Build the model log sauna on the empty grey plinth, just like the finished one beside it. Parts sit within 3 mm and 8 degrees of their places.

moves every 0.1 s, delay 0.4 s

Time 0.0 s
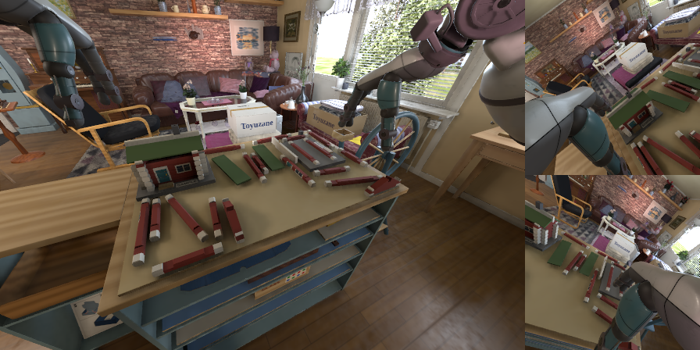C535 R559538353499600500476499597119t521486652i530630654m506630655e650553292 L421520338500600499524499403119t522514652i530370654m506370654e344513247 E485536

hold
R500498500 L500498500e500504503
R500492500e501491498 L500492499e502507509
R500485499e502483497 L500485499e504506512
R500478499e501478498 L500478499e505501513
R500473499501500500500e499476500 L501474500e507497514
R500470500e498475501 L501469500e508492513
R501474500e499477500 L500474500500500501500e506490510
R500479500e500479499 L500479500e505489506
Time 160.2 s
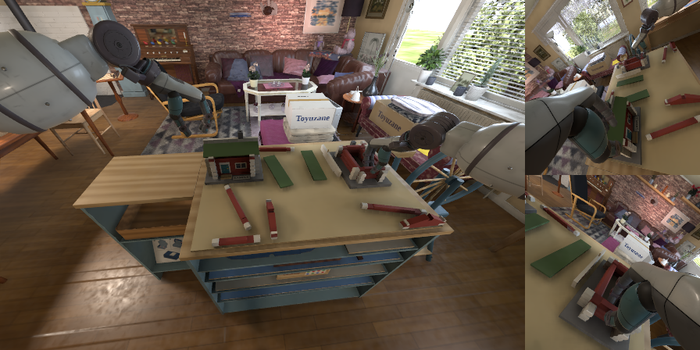C542 R611614392502600500489500599014t522540653i530576654m506575655e662553263 L445567383500600499418500442030t521468653i530417655m506417655e353540286 E494542

Ri500501500
Rm500501499
Rt500499500i500501500m500501500
Rt500495500i500505500m500505500
Rt500493500i500507500m500506500
Rt500495500i500505500
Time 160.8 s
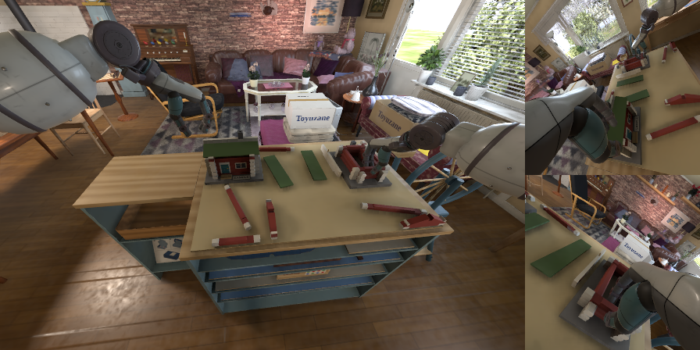C542 R611615392502600500488501599018t522538653i530578655m506577655e662553263 L445567383500600499418500442030t521468653i530417655m506417655e353540286 E494542

Rt500498500i500501500
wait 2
R500497500
R500491500
R500484496
R501478488500502500500
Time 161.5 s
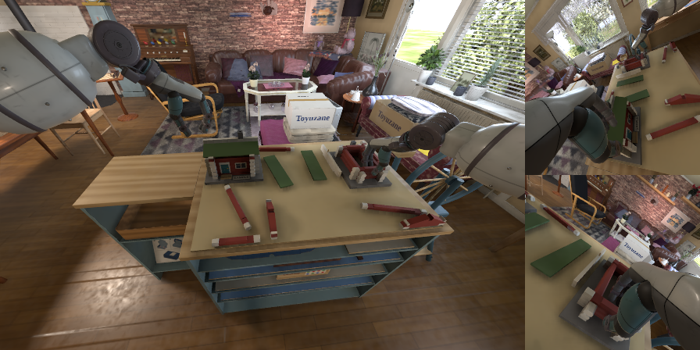C542 R611615392502600500489501599031t521532653i530583655m506583655e662553263 L445567383500600499418500442030t521468653i530417655m506417655e353540286 E494542

R504480474500505500500
R508487459500508500500
R510497449500510501500
R511504446500510501500
R510512447500510501500
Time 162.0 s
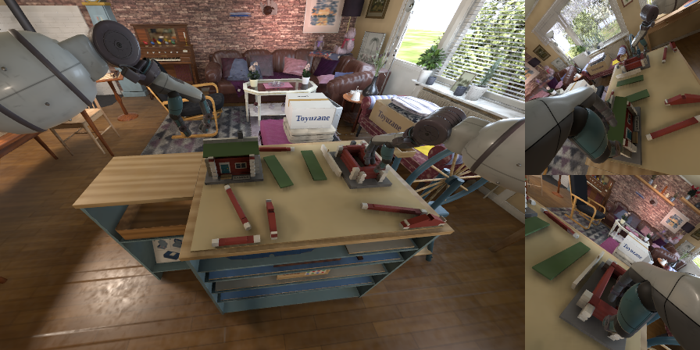C542 R611609390502600500489500599031t521532653i530583655m506583655e663551261 L445567383500600499418500442030t521468653i530417655m506417655e353540285 E494542

R509519450500510501500
R507525458499508501500
R506528469499506500500
R504526481499504500500e501497491
R501520492e501503497
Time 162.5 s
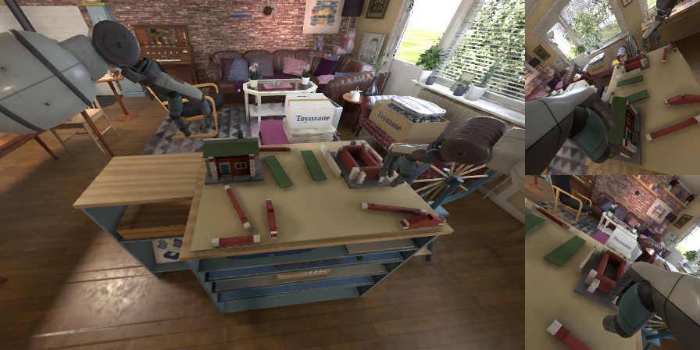C542 R615608366501600501506499600031t521532653i530583655m506583655e669539240 L445567383500600499418500442030t521468653i530417655m506417655e353540286 E494542

R501512498
hold
hold
hold
hold
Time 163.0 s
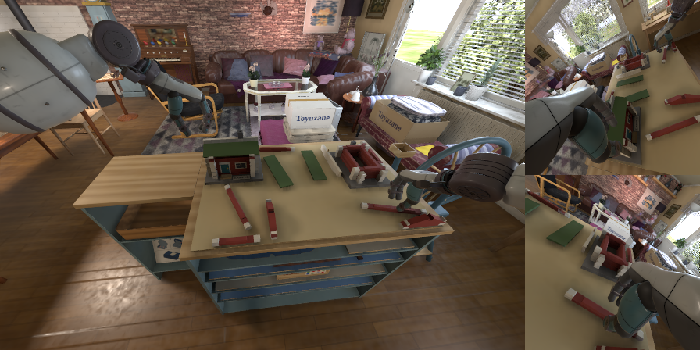C542 R618620352501600501516499599031t521532653i530583655m506583655e671533230 L445567383500600499418500442030t521468653i530417655m506417655e353540286 E494542

R500503500
R500507500
R500511500
R500512500
R499512500
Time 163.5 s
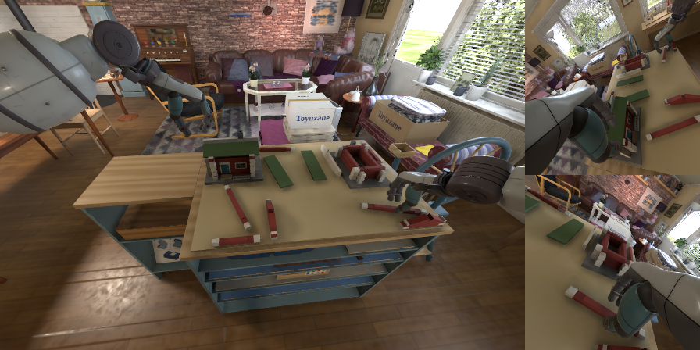C542 R618621352501600500516499599031t521532653i530583655m506583655e671533230 L445567383500600499418500442030t521468653i530417655m506417655e353540286 E494542

R499510500
R500507500
R500505500
hold
hold
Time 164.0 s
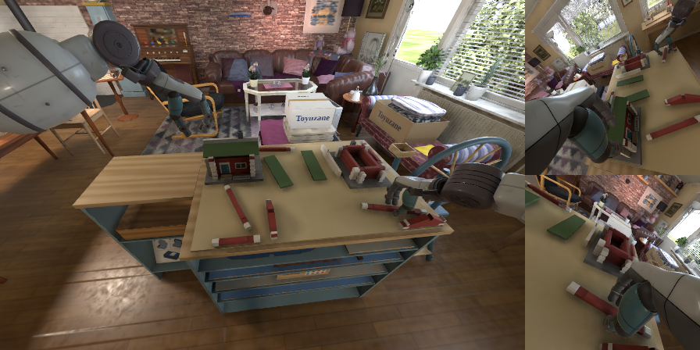C542 R618627352501600500515500599031t521532653i530583655m506583655e671534232 L445567383500600499418500442030t521468653i530417655m506417655e353540286 E494542

hold
R501500501t500505500i500497500m500496500
Rt500506500i500495500m500495500
Rt500506500i500495500m500495500
R500500501t500506500i500495500m500495500
Rt500505500i500495500m500495500
R500500501t500503500i500495500m500494500
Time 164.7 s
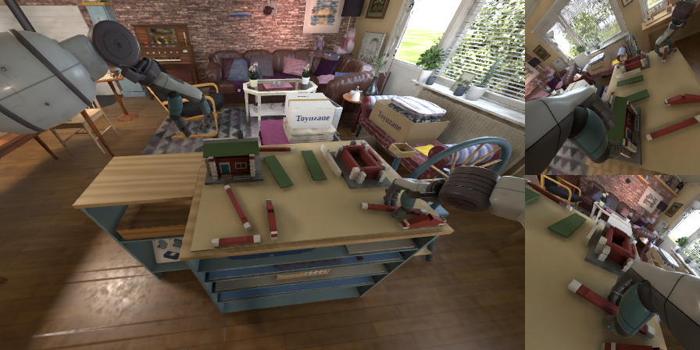C542 R618628352501600500515500599029t521533654i530582655m506582655e671535233 L445567383500600499418500442030t521468653i530417655m506417655e353540286 E494542

Rt500505498i500498499m500499499
R500499500t501512496i500495498m500498498
R500494500t502519494i500491496m501496497
R500488501t502518494i500489496m501494497
R499478503500497500500
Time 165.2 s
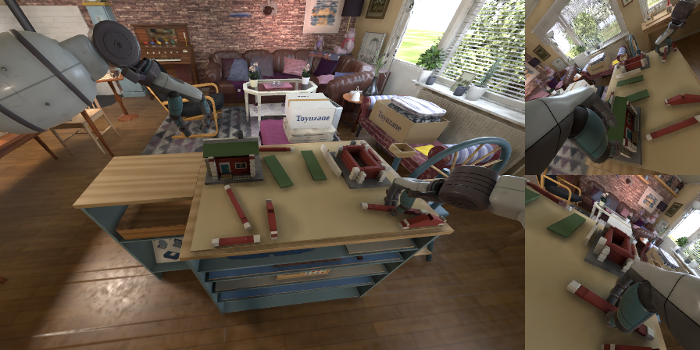C542 R618628352501600500515500599017t521538654i530576655m506575655e670535233 L445567383500600499418500442030t521468653i530417655m506417655e353540286 E494542

R497471508500492500500t501517495
R494467518500484500500
R490468528500476500500
R489473535500470500500
R488479537500468500500
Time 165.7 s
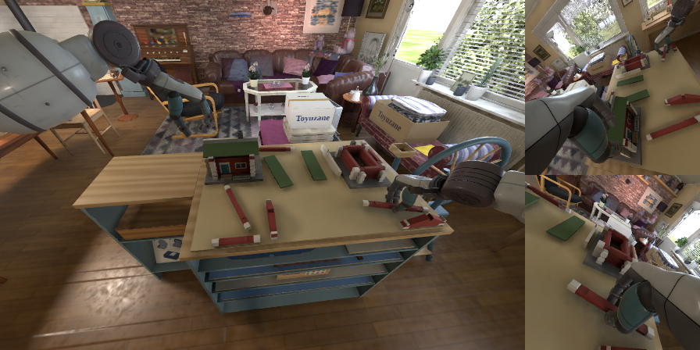C542 R618622353501600500513499599014t522541653i530576654m506576654e671534231 L445567383500600499418500442030t521468653i530417655m506417655e353540286 E494542

R488484537499468501500
R488486536500468501500
R488489536500468500500e487522545
R488491536500467500500
R487492536500467500500
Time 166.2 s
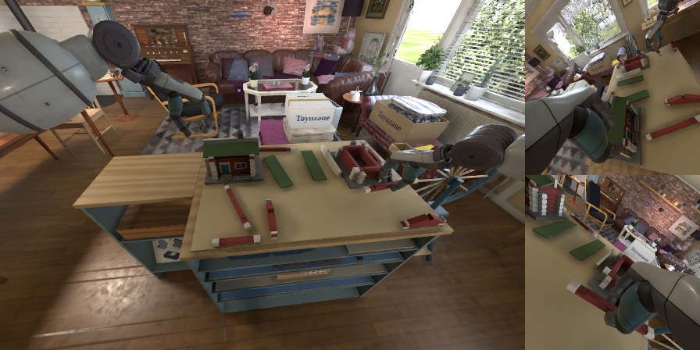C542 R613609366501600500472500596015t522541653i530575654m506576654e670539239 L445567383500600499418500442030t521468653i530417655m506417655e353540286 E494542

R487496536500468500500
R488497536500468499500
R488498536500468499500
R488501536500469499500e458511561
R488504535500470499500e454505560
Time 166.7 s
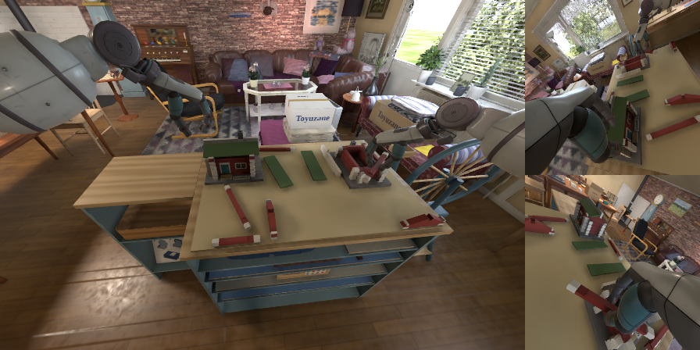C542 R606603387500600500421500561015t521541653i530575654m506576654e659553269 L445567383500600499418500442030t521468653i530417655m506417655e353540286 E494542

R490506530500473499500
R492509524500478499500
R496511515500486498500
R498511508500492498500
R501507503
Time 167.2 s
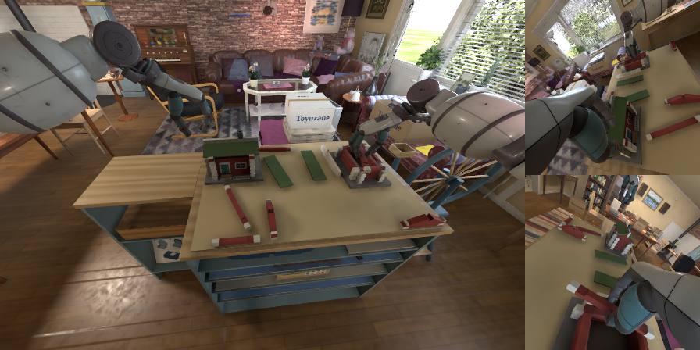C542 R601603403499600500401499516015t521541653i530575654m506576654e643559294 L445567383500600499418500442030t521468653i530417655m506417655e353540286 E494542

hold
R501501500
hold
hold
hold
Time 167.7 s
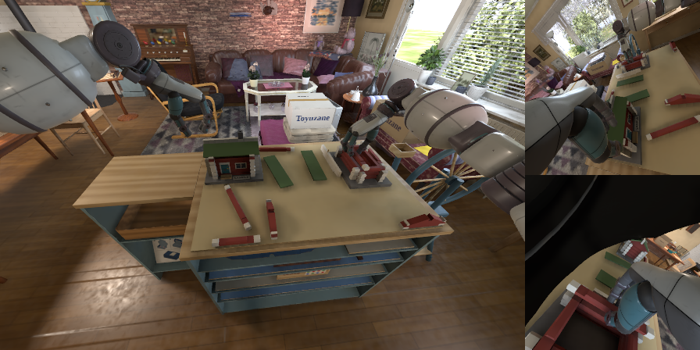C542 R598608410499600499400499491015t521541653i530575654m506576654e630560308 L445567383500600499418500442030t521468653i530417655m506417655e353540286 E494542

hold
R501502500
R501504500
R501506500t502517495
R500506500
R500506500
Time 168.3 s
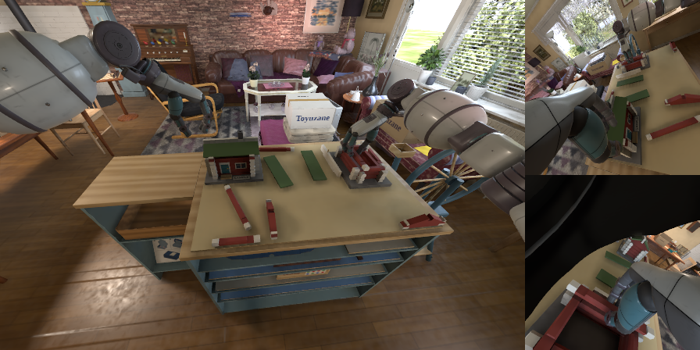C542 R598608410500600499400500492015t521541653i530575654m506576654e630560308 L445567383500600499418500442030t521468653i530417655m506417655e353540286 E494542

R500505500
R500505500
R500504500
R500503500
R500502500
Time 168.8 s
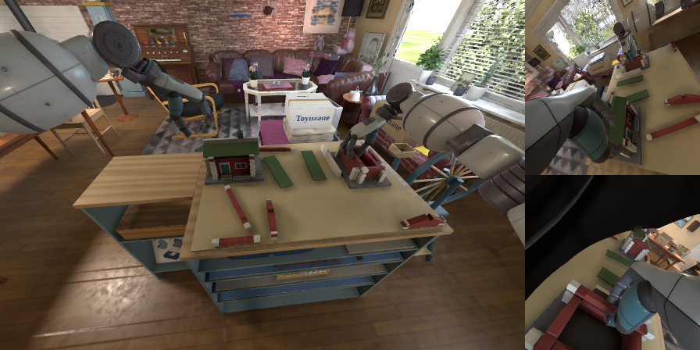C542 R599612410500600499400500492015t522541653i530575654m506576654e629561308 L445567383500600499418500442030t521468653i530417655m506417655e353540286 E494542

hold
hold
Rt501509498i499495499m500497499
Rt500501500i500500501m500500501
Rt500499500i500501500m500501500
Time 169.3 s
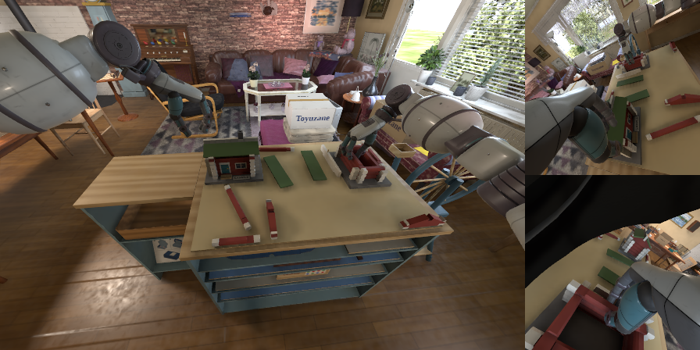C542 R599613410500600500400500492014t522540653i530575654m506576654e629562308 L445567383500600499418500442030t521468653i530417655m506417655e353540286 E494542

hold
Rt500500499i500501499m500501499
Rt500499500m500501500
Rt500495500i500505500m500505500
Rt500494500i500506500m500505500
Rt500496500i500504500m500504500
hold
R500498500
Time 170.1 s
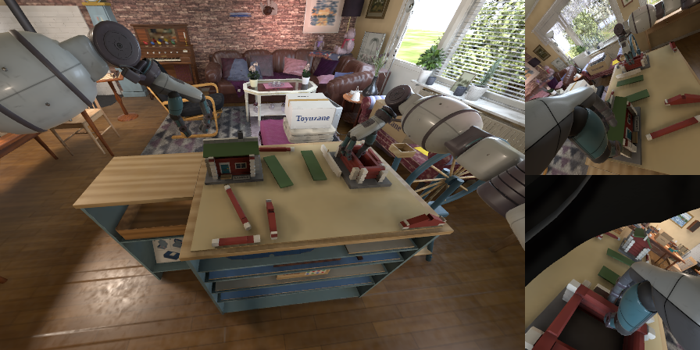C542 R599613410500600499400500492019t521538653i530578654m506578654e629562308 L445567383500600499418500442030t521468653i530417655m506417655e353540286 E494542

R500495500
R500491500
R500488500
R500486500
R500486500
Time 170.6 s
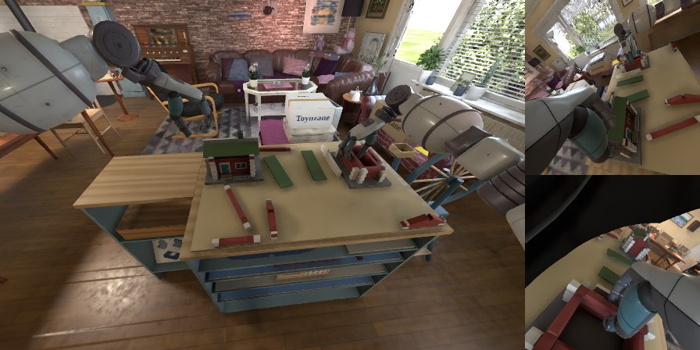C542 R599613410500600499400500492029t521533653i530583654m506583654e629562308 L445567383500600499418500442030t521468653i530417655m506417655e353540286 E494542

R500490500
R500495500
hold
hold
hold
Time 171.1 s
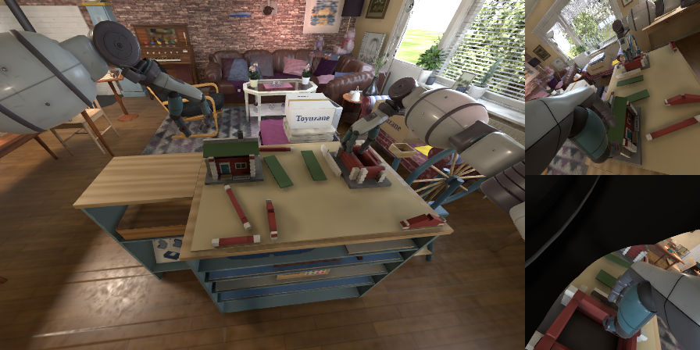C542 R599606410500600500400500492029t521533653i530583654m506583654e630560308 L445567383500600499418500442030t521468653i530417655m506417655e353540286 E494542

R501496501500503500500t500501500i500501500e504495498
R504492502500506500500t500505499i500499500m500499500
R507489504500512500500t500502500i500500501
R509490506500519500500i500501500m499500500
R512492508500526500500t500503500i500498500m500499500
R514492510501530500500t500499500i500498500
R515493510501532500500
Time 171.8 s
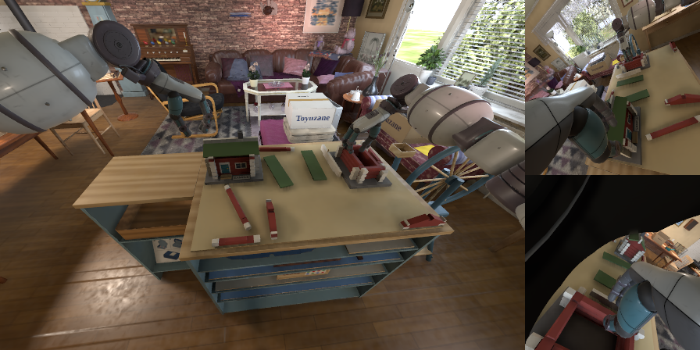C542 R599604411500600499400500496028t521534653i530583654m506583654e631557307 L445567383500600499418500442030t521468653i530417655m506417655e353540286 E494542

R514495510501533500500e522495477
R514497510501533500500e520494478
R514497511501533500500e517494480
R515498511501533500500e515495481
R515499511501534500500e513495484
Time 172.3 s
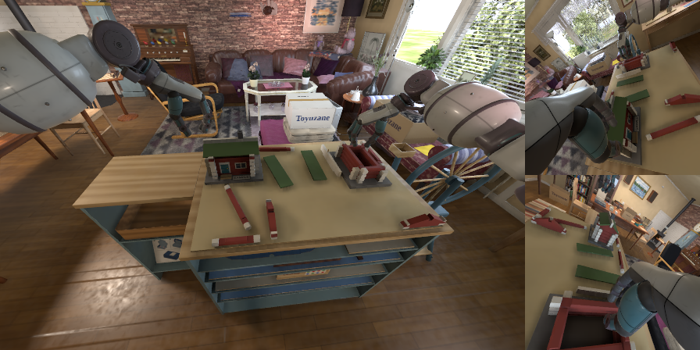C542 R605599415501600499408501540026t521535653i530581655m506581654e639557299 L445567383500600499418500442030t521468653i530417655m506417655e353540286 E494542

R515499511502534500500e511495487
R514499511502533500500e508494491
R514500511501533500500
R514500511501533499500
R514501511501533499500
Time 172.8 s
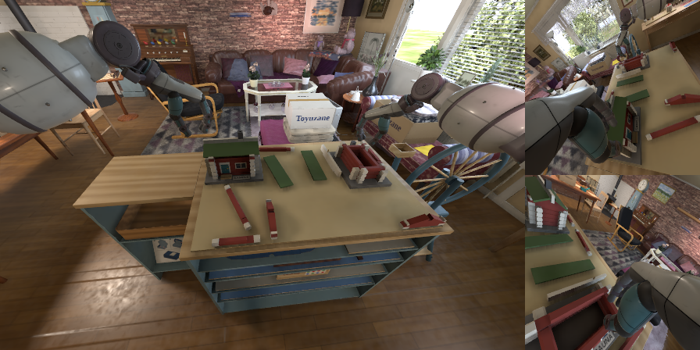C542 R613598420500600498446502584026t521534653i530581655m506581654e647554291 L445567383500600499418500442030t521468653i530417655m506417655e353540286 E494542

R514502511501533499500
R514502511500534499500
R514502511500534499500
R514502511500533499500e486497517
R514503511501533499500
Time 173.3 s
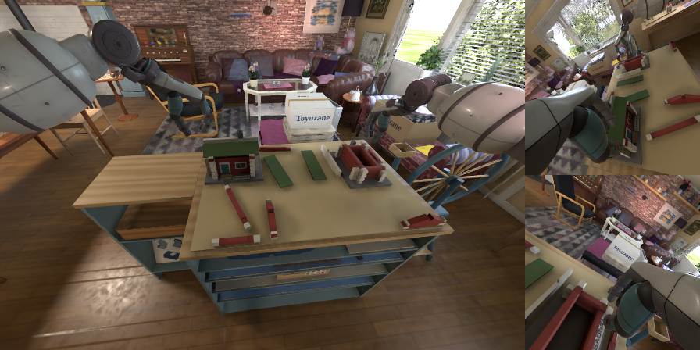C542 R621598426499600500507500600026t521534653i530581655m506581654e648552290 L445567383500600499418500442030t521468653i530417655m506417655e353540286 E494542

R514503511500534498500
R513506511500534498500
R514506512500533498500
R514507511500533499500
R514508511499533499500e462499533
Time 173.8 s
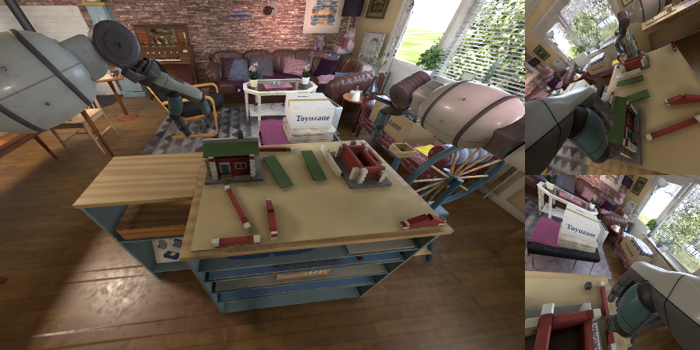C542 R628599431499600500557501582026t521534653i530581655m506581654e642552297 L445567383500600500418500442030t521468653i530417655m506417655e353540286 E494542

R514511511499533499500e457497534
R513519510499531498500
R510529508500526498500
R506536505500516498500
R502536501
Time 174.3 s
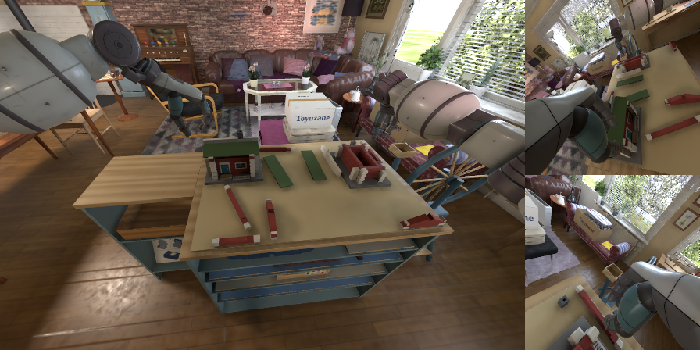C542 R635602436499600501593501537026t521534653i530581655m506581654e627553311 L445567383500600499418500442030t521468653i530417655m506417655e353540286 E494542

R501529499
R501519499
R500509500500500500500
hold
R499500500
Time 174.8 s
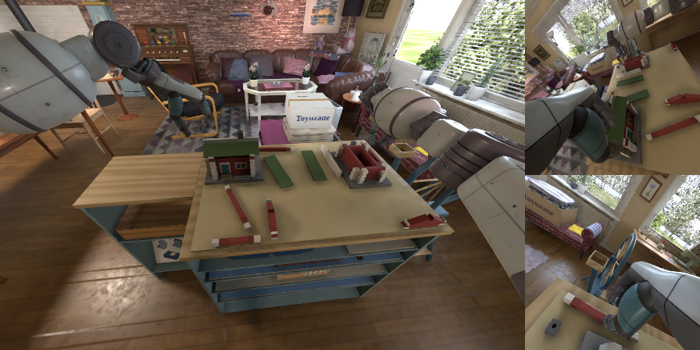C542 R640616439500600500600500502026t521534653i530581655m506581654e610557323 L445567383500600499418500442030t521468653i530417655m506417655e354540285 E494542

hold
R500501500
R500503500
R499506500
R500511499
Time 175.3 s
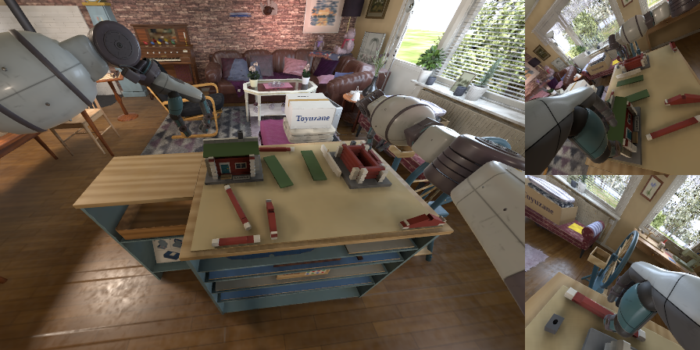C542 R640622439500600500600500502026t521534653i530581655m506581654e609559323 L445567383500600499418500442030t521468653i530417655m506417655e353540286 E494542

R500513500
R500514500
R499511500
R500508499
R500504500
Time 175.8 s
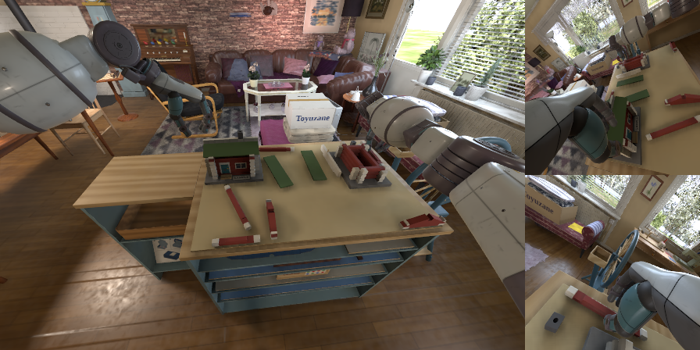C542 R639624439500600500600500502026t521534653i530581655m506581654e608560323 L445567383500600499418500442030t521468653i530417655m506417655e353540286 E494542

hold
R500501500
hold
hold
Rt500502500i500496500m500497500
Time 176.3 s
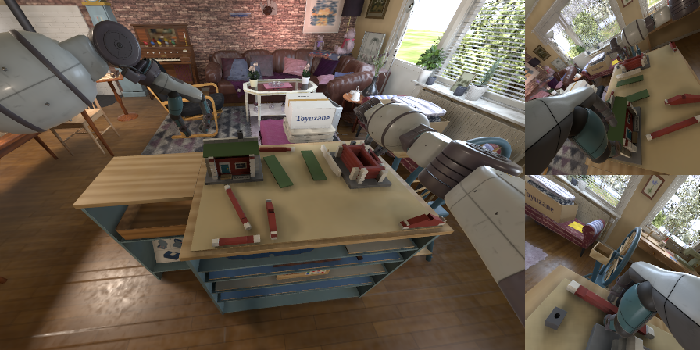C542 R639629439500600500600500502026t521534653i530581655m506581654e607562323 L445567383500600499418500442030t521468653i530417655m506417655e353540286 E494542

Rt500504500i500495500m500496500
Ri500495500m500496500
Rt500504500i500499500m500496500
Rt500504500m500496500
R500500500t500504500m499500500
Rt500503499i499495499m500500499
R500499500t501509497i499491497m500497498
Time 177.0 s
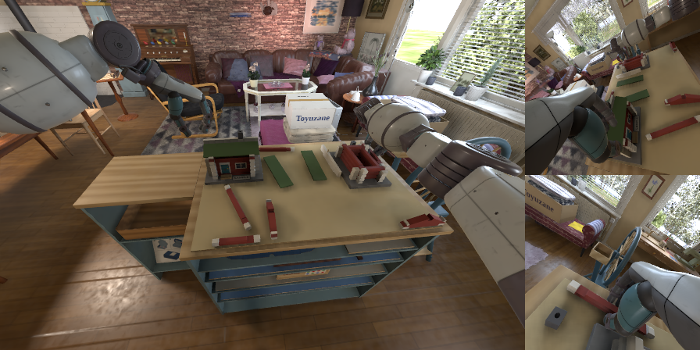C542 R640629439500600500600500502020t521537653i530578655m506577654e607563323 L445567383500600499418500442030t521468653i530417655m506417655e353540286 E494542

R500494500t502515495i499488496m501494497
R500487501t502516495m500494498
R500476504i500490497e500485503
R498467505
R493457501500499500500
